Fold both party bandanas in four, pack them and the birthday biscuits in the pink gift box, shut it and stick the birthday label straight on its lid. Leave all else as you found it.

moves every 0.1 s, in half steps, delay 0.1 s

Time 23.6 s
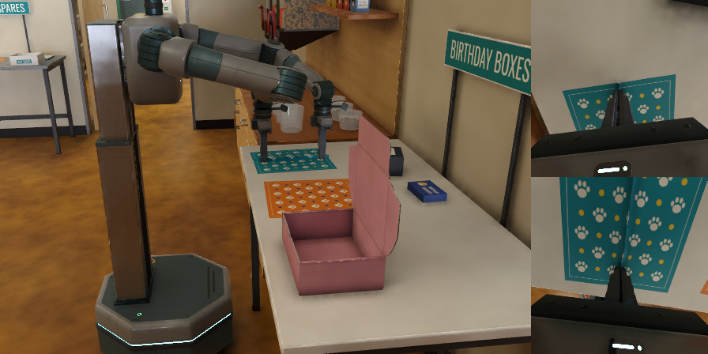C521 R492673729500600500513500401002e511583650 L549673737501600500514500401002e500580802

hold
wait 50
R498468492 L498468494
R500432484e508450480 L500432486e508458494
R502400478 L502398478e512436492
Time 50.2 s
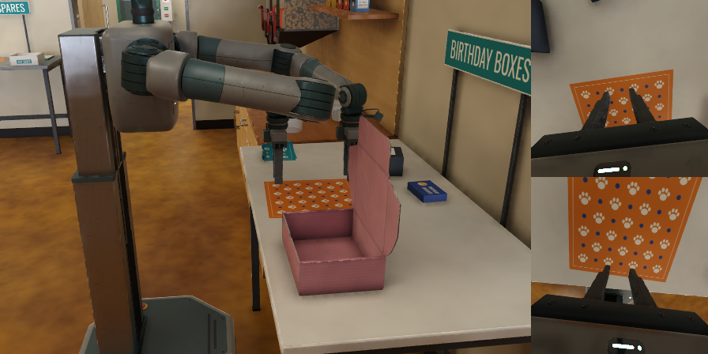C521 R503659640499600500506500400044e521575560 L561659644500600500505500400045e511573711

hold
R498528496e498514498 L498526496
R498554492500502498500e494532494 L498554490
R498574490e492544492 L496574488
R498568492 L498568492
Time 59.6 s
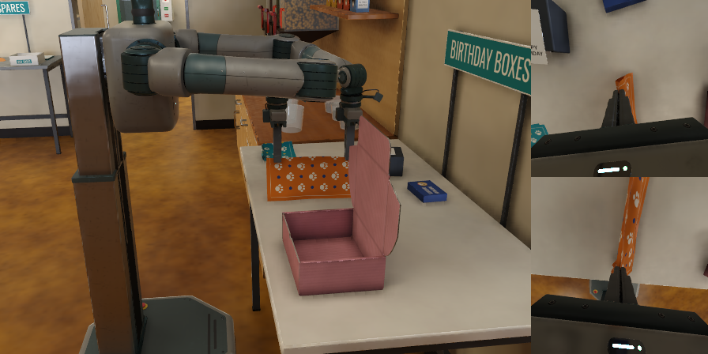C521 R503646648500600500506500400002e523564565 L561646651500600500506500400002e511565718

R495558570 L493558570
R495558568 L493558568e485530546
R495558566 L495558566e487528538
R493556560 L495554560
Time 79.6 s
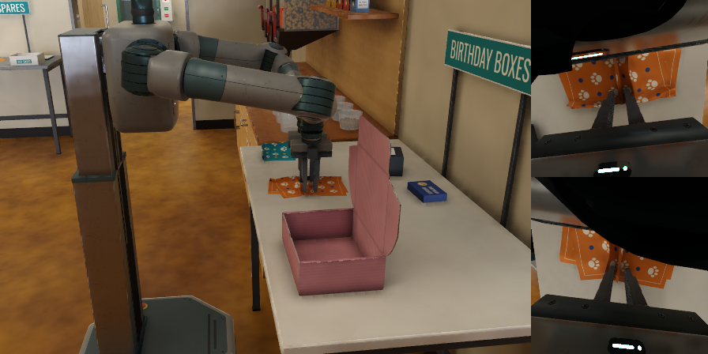C521 R530671649500600508600500504023e522574565 L529671671500600500400500496023e500576747

R440428493500522500500e502458486 L552430523500480500500
R414452495498538502500e502472496 L580454533500466500503
R410472505498552502500 L593472537500452500500
R426488517496562504503 L580486529500442500500
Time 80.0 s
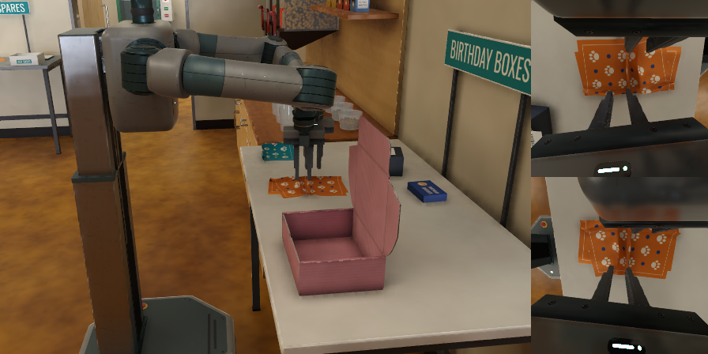C521 R522660648501600508600500493028e522567562 L536660674500600500401500485030e500570748

R444494529496566504500 L558494517502434500500
R463498535496568504500 L536498505502432498500e508502484
R475500538498568502500 L520498496502432498500e508500484
R483500542498568502500 L512498494500432498503e506502488
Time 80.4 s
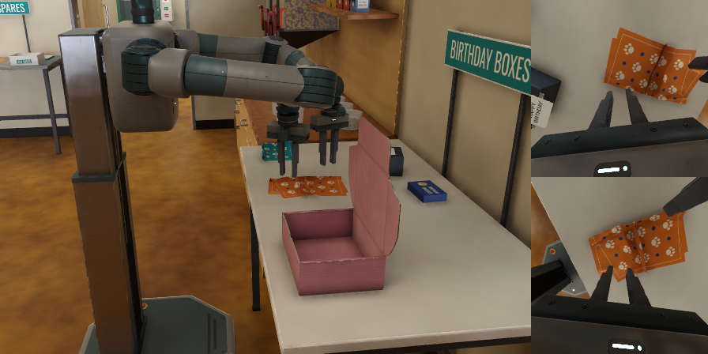C521 R512659652501600505590501456031e523569568 L548659678499600500413499450030e501570746

R487500544498568502500 L508500490500432498500e506508486
R487502544498568504503 L506502492500430500500e504510488
R485502544498566502500 L506502490500430500500e508510482
R487500542498566502500 L506502490500430500500
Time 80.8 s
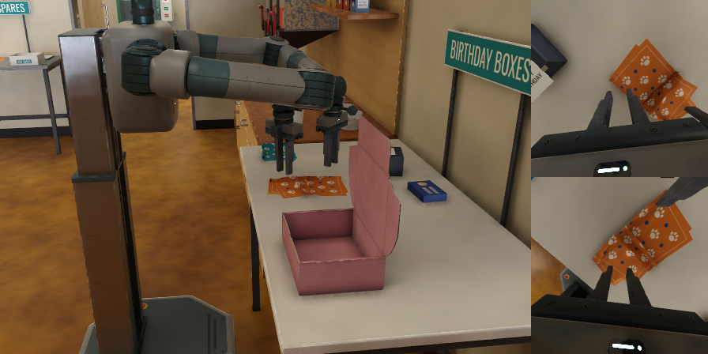C521 R509659660501600503565501424034e523572577 L551659677500600500441500419033e502570744

R485500542498566502500 L506500490500432500500
R485502542498568502500e495516550 L506500490500432500500
R485502544498568502500 L506500490500432500500
R489500536498556502500 L506500492500444498500
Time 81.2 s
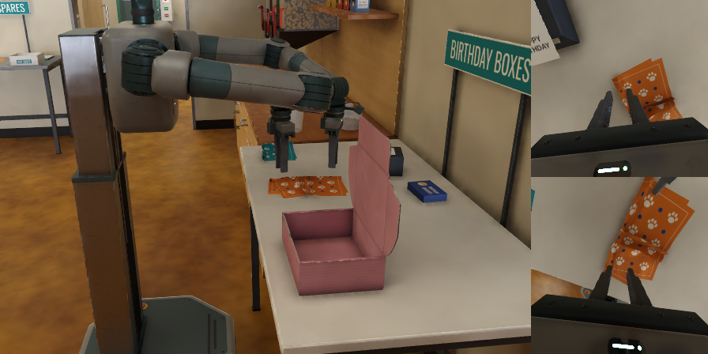C521 R507659668501600501529501404034e523576586 L552660676500600500479500402033e503572742

L502500496500466498500
R496498506500514500500
hold
hold
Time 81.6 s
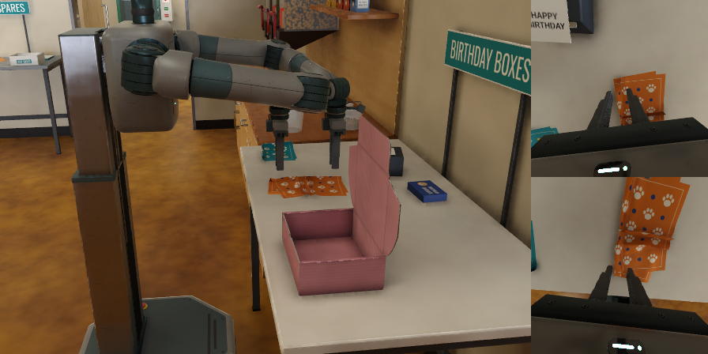C521 R506660673500600500505500400034e522577591 L553660675500600500505500400033e503572741

hold
hold
R510530504500498500504 L494528502500500500505
R520558510 L492558506
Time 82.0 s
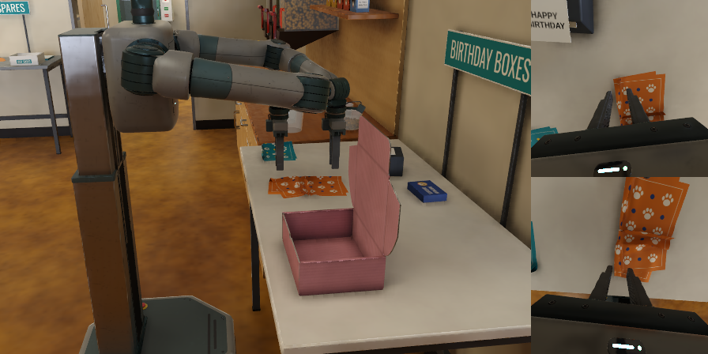C521 R506660673500600500504500400034e522577591 L553660675500600500505500400034e503572741

R520574508 L490576506e498542490
R512564506 L496564504
R504540500 L496538500
R498518498
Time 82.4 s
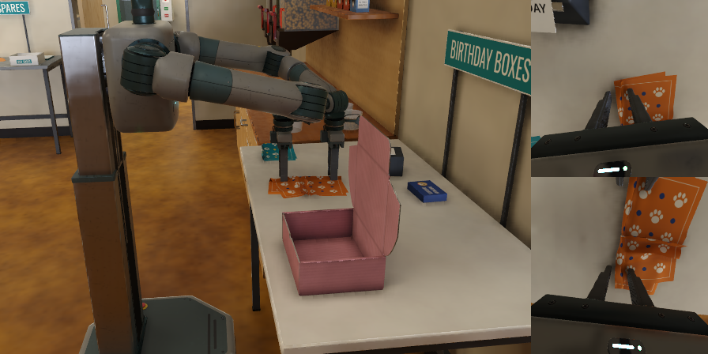C521 R509671674499600499505499400038e520584593 L552672676500600500505500400038e502578741

hold
R498498498500500498491 L498498498502500500491
hold
hold
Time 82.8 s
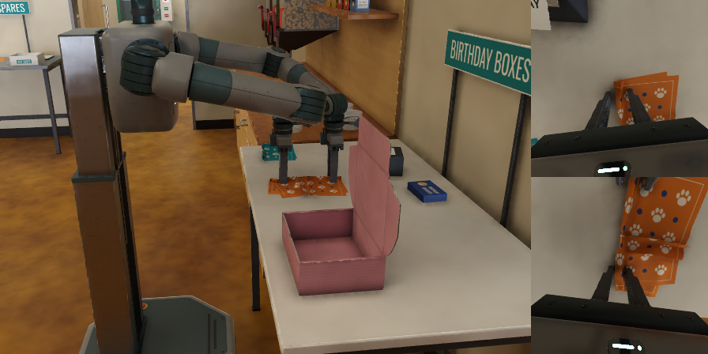C521 R509673674500600499505499400029e520586593 L552673676500600500505500400029e502579740

L498498498500500500500
R498496500502500500490 L498498498500500500490
hold
hold
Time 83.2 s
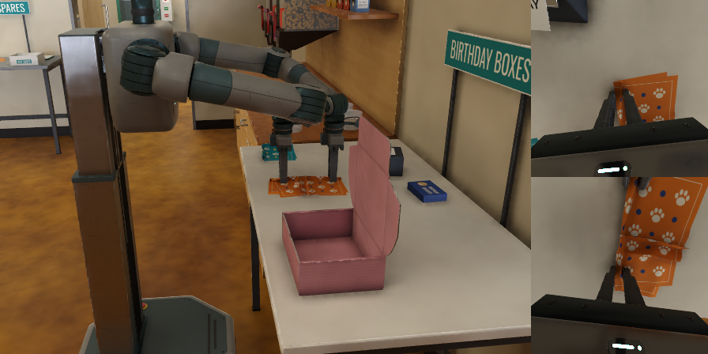C521 R509673674500600500505500400019e520585593 L552673676500600500505500400019e502579740

hold
R498498498500500500491 L498496500500500500491
hold
hold
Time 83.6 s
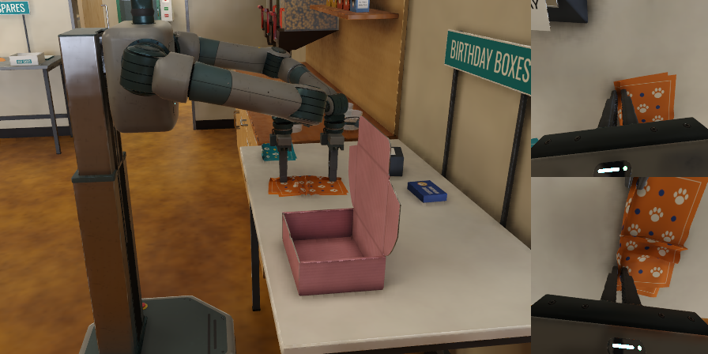C521 R509673674500600500505500400010e520585592 L552673676500600500505500400010e502579740

hold
L498498498
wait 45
R498498498500500500495 L498498498500500500495
R498498498500500500495 L498498498500500500495
hold
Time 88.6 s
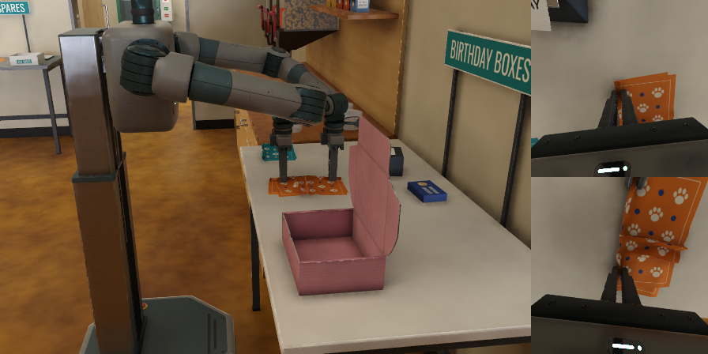C521 R509673674500600500505500400005e520585593 L552673676500600500505500400002e502579740

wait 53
L498496498
hold
hold
R488486490 L510486490
R478474480 L520474482
R472462472e508476480 L528460474
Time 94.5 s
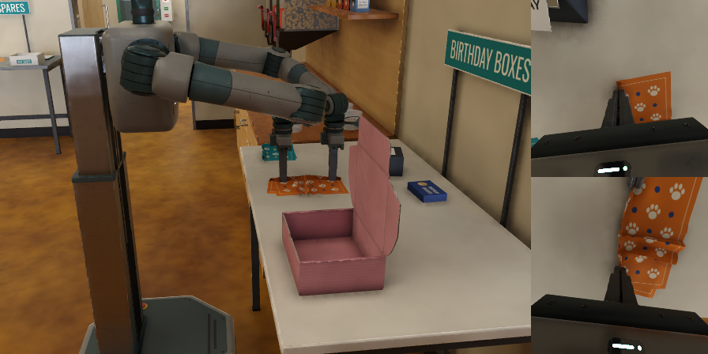C521 R508672674500600500505500400002e520585592 L552672676500600500505500400002e503579740

R471456464 L526456470
R479448458 L519448462
R487442452 L513442454
R493436448 L509436448
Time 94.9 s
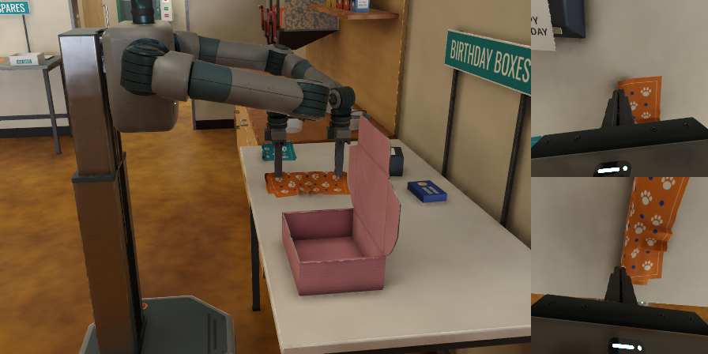C521 R504665669500600500505500400002e522581587 L557665671499600500505500400002e505576734

R495434446 L507432446
R495430446 L505428446e515462460
R497428446 L503426448e517460456
R499424446 L503422448e515456456
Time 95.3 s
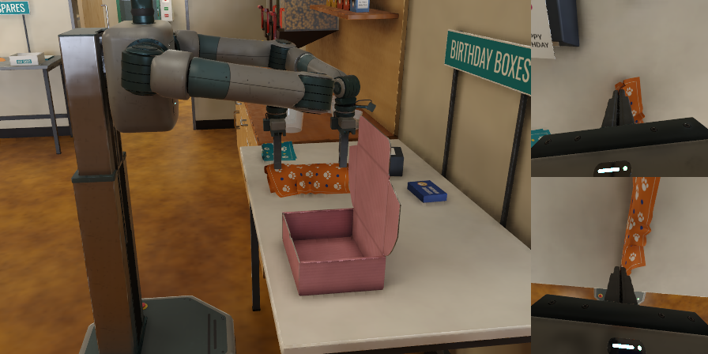C521 R503652658500600500505500400002e523571576 L559653660500600500505500400002e509568726

R499422448 L501422448
R499420448 L501420448
R499424452e497444450 L499424452
R498446468 L498446468
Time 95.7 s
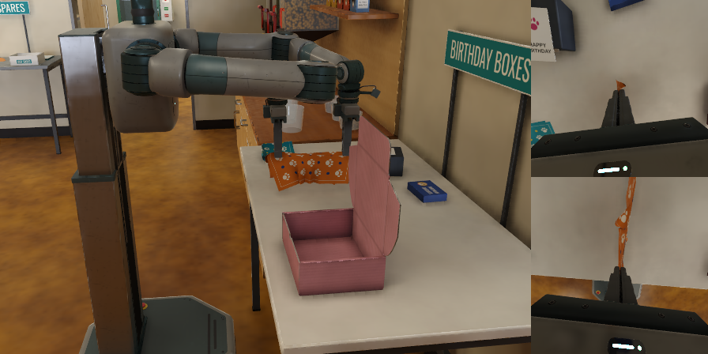C521 R504641650500600500505500400002e523564569 L559641652500600500505500400002e510562721

R498474484 L498472484
hold
hold
hold
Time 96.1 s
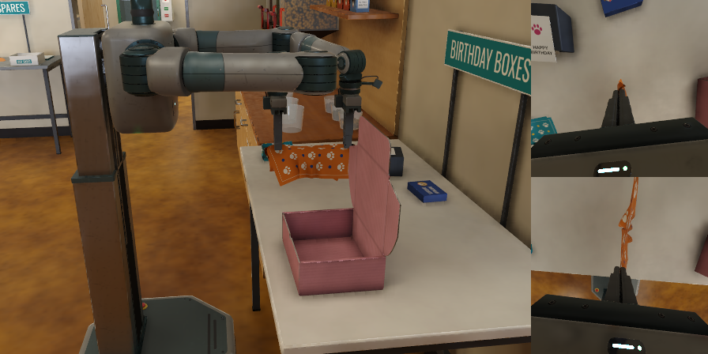C521 R504634646500600500505500400002e523559564 L559634648500600500505500400002e511559718

R496498500 L498498500
hold
hold
R496498500
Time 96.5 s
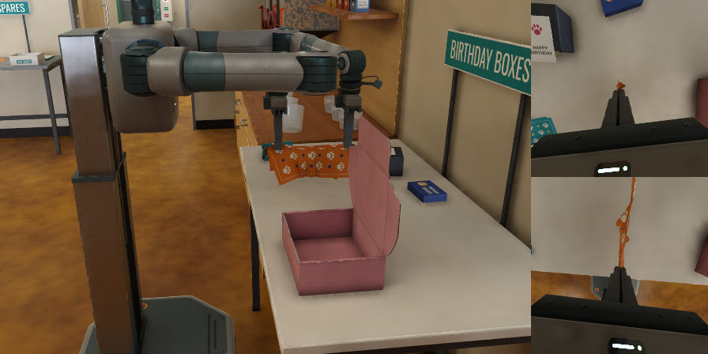C521 R504634646500600500505500400002e523559564 L559634648500600500505500400002e511559718

hold
hold
R496498500
hold
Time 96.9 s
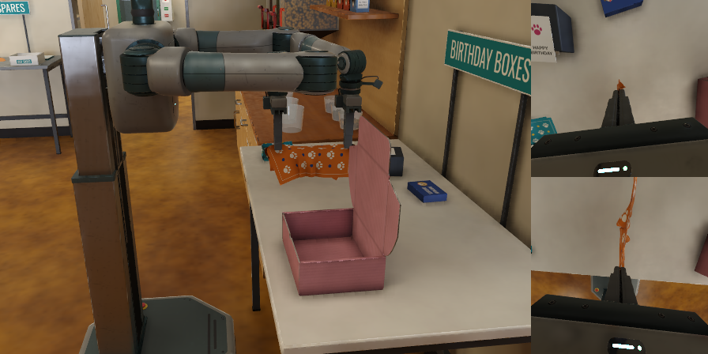C521 R504634646500600500505500400002e523559564 L559634648500600500505500400002e511559718

hold
hold
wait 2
R495502542 L497502540
R493504582 L493504582
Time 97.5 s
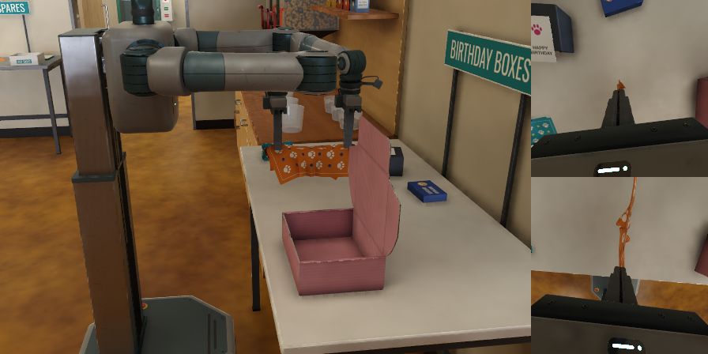C521 R503634646500600500505500400002e523559566 L559634648500600500505500400002e511559719

R492508616 L494506616e475502596
R492508624 L492508626e469500598
R490508622 L492508622
R492508618 L492508618
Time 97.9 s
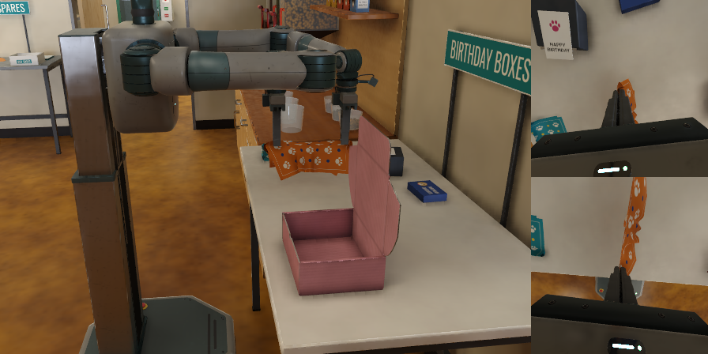C521 R503635662500600500505500400002e524560581 L559635665500600500505500400002e508559732

R492508618 L492506616
R492508618 L492506616
R492508618e474508610 L492508616e459504577
R492512610 L494512610e459504569
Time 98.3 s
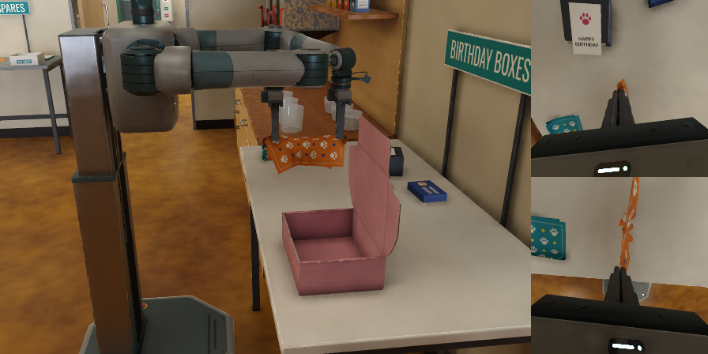C521 R502637683500600499505499400002e522563602 L558637685500600500505500400002e501560748

R495528572506500500500e481506564 L495528572506500500500e480510530
R496548524512500500500e498542498 L496546522512500500500e506520490
R502558474520500500500e515556438 L500558472518500500500
R503558442524500502500e523566400 L503558442524500500500
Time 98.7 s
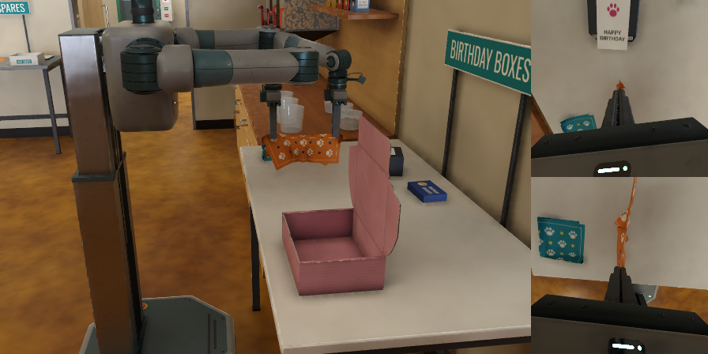C521 R501642698500600501505501400002e518564614 L557642700500600502505502400002e496561756

R503552430526500502500e522554380 L503552430526500500500
R499550430528500502500 L501548430526500502500
R499548434528500502500 L501546434528500500500
R499546436528500502500 L501544436528500500500
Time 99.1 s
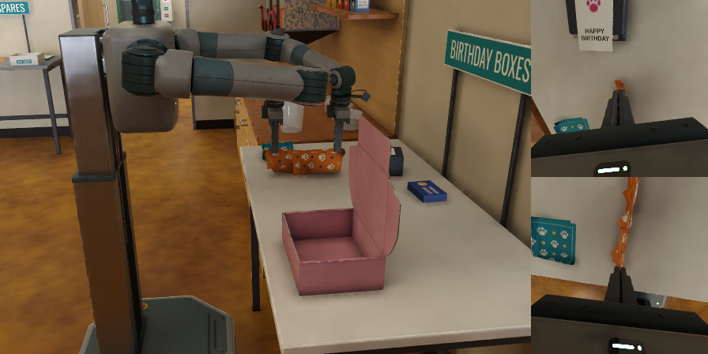C521 R502652688499599516505516401002e522574595 L558652690499599517505517401002e504565741

R501544436528500502500 L501544436528500500500
R501542436528500502500 L501542438528500500500
R499540438526500504500 L501540438528500500500
R499538442524500502500 L501536442526500500500
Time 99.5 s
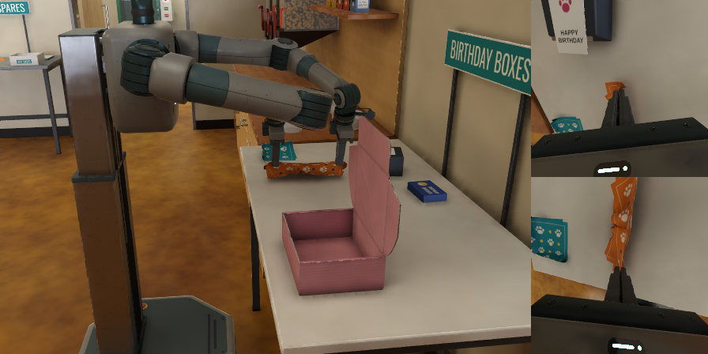C521 R502660677499594533505533406002e521585573 L558660679498594533505533406002e510570722

R499534446522500502500 L501532446522500500500
R499530450520500502500e467534402 L501526450520502500500e500528390
R499526452518500502500e465526411 L499526454518502500500
R499524456516500500500e467520420 L501522456516502500500
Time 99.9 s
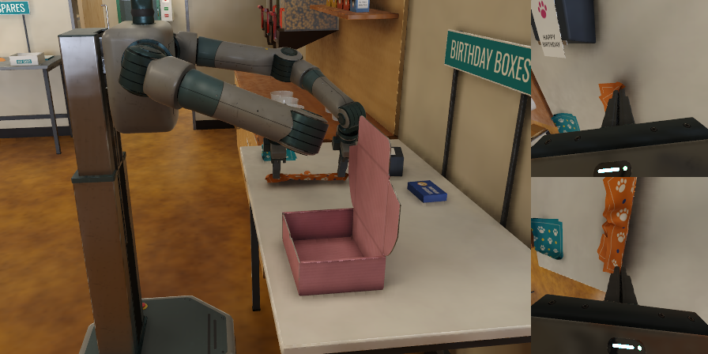C521 R502666667498589546504546411002e515594553 L558667669497589546504546411002e511576701

R498516470512500500500 L500516470512500500500
R500508486
hold
hold
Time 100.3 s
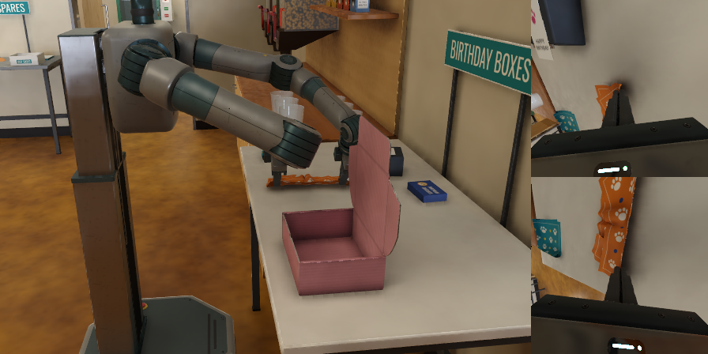C521 R503670660498585553504553415002e510597542 L559670663497584553504554416002e510580688

hold
L498496500
hold
hold
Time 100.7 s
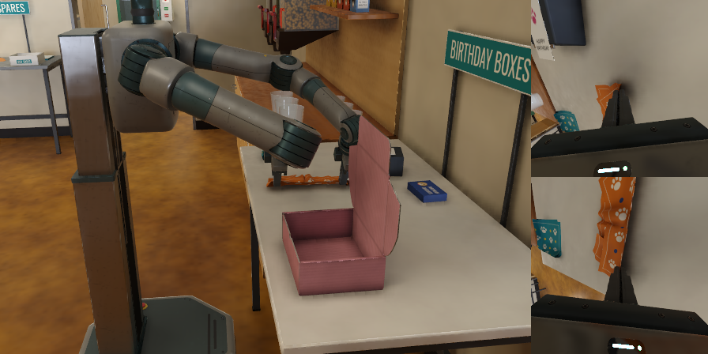C521 R503670661497585553504553415002e510597542 L559670663497585553504553416002e510580688

L498496502
R498500502
hold
hold
R498498502
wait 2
R498498502500500500511 L498498502500500500511
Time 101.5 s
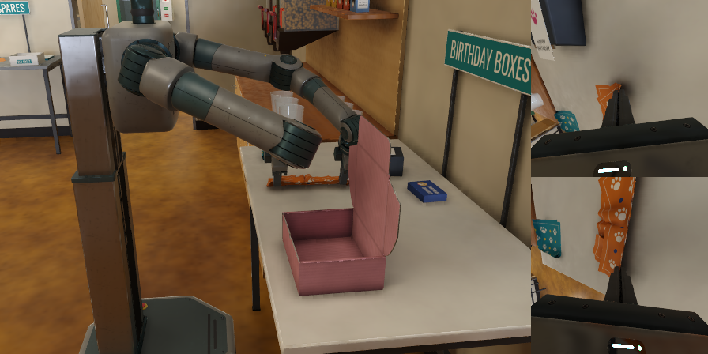C521 R503670661497585553504553415002e510597542 L559670663498585553504553416002e510580688

hold
hold
hold
R498486494498500500505 L496484494498500500504
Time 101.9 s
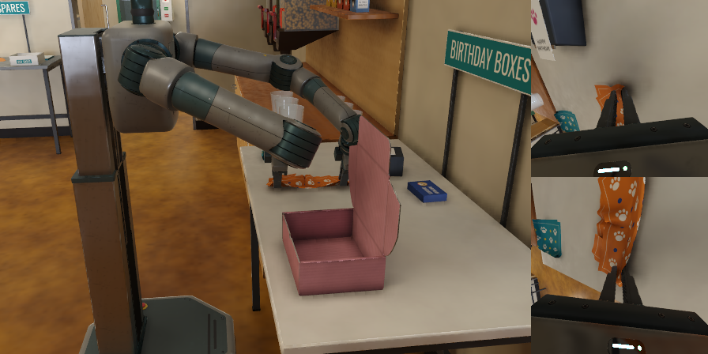C521 R503670661497585553504553415013e510597542 L559670663497585553504553416013e510580688

R498464482 L498462482
R498450488486500498504 L500448494486500498500
R492454510468500498500 L500454526468500498500
R489464540450500499504e566428653 L501466566450500499496
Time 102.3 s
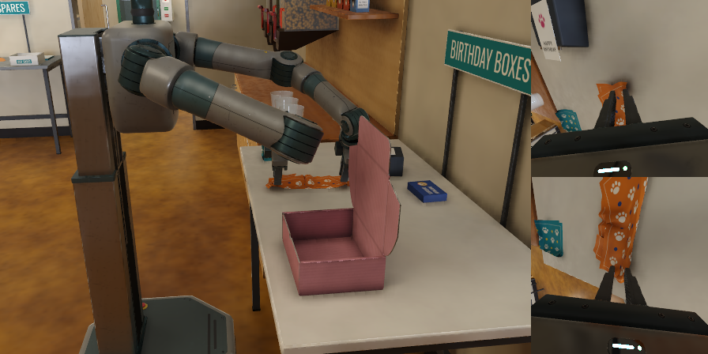C521 R503664658498587550504550413022e511593541 L559664661498587550504550413017e511577689

R487476560442500497500e563424695 L501476592442500499500
R489478566438500497504 L499480596438498497497
R487478560438500495500 L499478592438498497500e447500699
R487480546450500497500 L499478570450500497500e448504653
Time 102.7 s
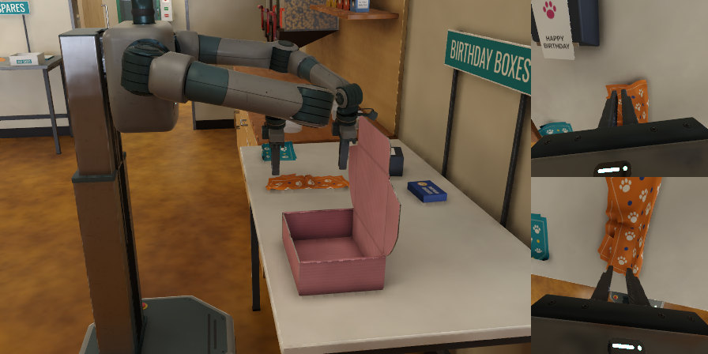C521 R501660668499598518504518402030e522581571 L560660675499598518505518402010e509572723

R490486526 L499484544470500498500
hold
R500496496498500500500
hold
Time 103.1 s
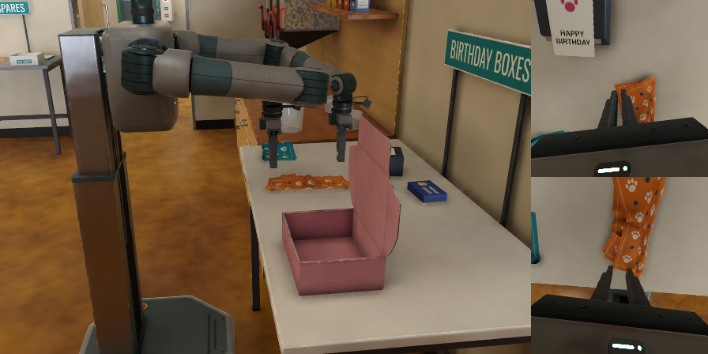C521 R500658673500600500504500400030e522574593 L560658683500600500505500400010e502572743

hold
hold
hold
L498498498
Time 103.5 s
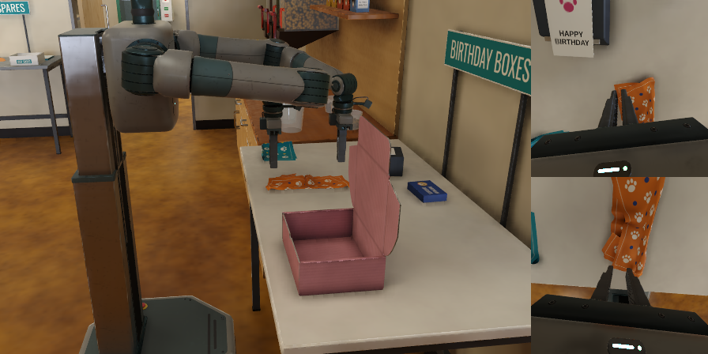C521 R500658673500600499505499400030e522574593 L560658683500600500505500400010e502572743

L498500496
hold
L498500498
hold
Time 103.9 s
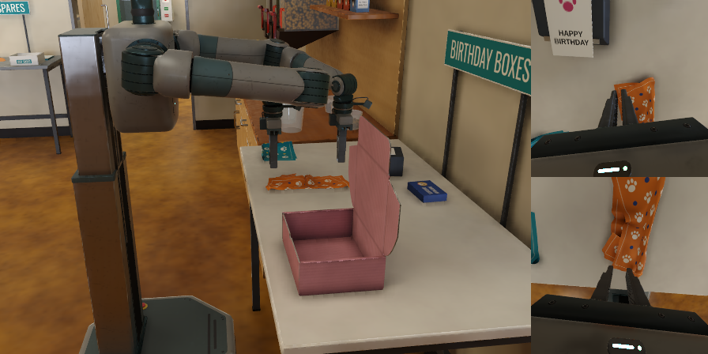C521 R500658673500600500505500400030e522574593 L560658683500600500505500400010e502572743

hold
R470496468500500500493 L470500496478500498505
R441494439500500500485 L442498493458500499510
R419492415 L420498495442500497500
R413490413500500500494 L416492493438500497504
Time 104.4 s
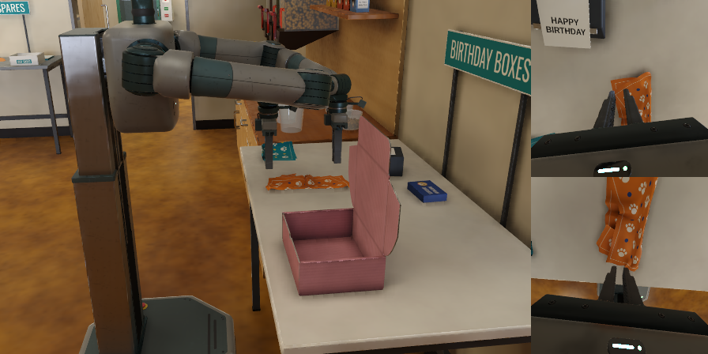C521 R495658667500600500505500400015e522574590 L554659682501599486505486401020e498574750

R415492411500500500500 L414498491436500497500e396558614
R421492415 L416504487436500497500e391564600
R445494439 L414518481436500497500e389574584
R472496468 L418532477438500497500e395584562
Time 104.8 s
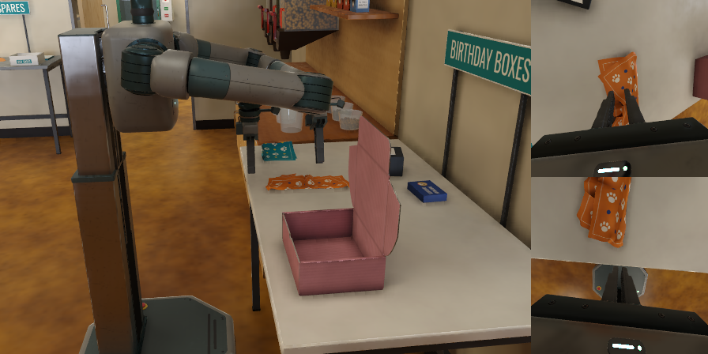C521 R479656651500600500505500400008e523576580 L538659680503584446504446416024e476587775

L438542475454500499500
L464544475472500500500
R498500498 L486536468
L495526464496500500500
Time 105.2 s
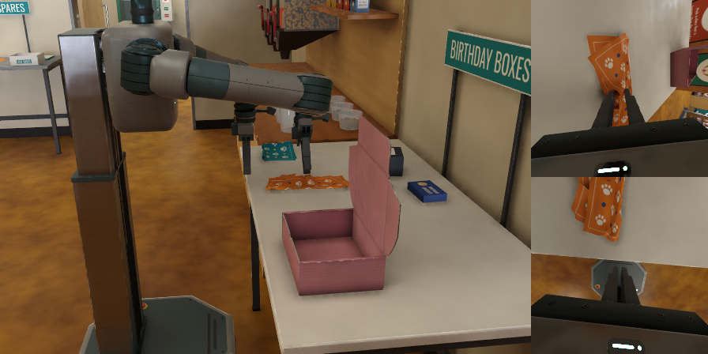C521 R478656651500600500505500400008e523576580 L530666677503571430503430429024e466596779

L497514460
L499506462500500500488
L500500472
hold
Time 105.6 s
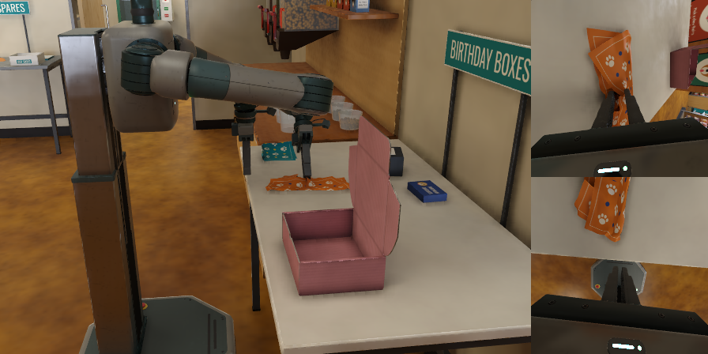C521 R478656650500600500505500400008e523576580 L530669671503571429503429430012e468600776

hold
L498498498500500498494
L498498498500500498494
hold
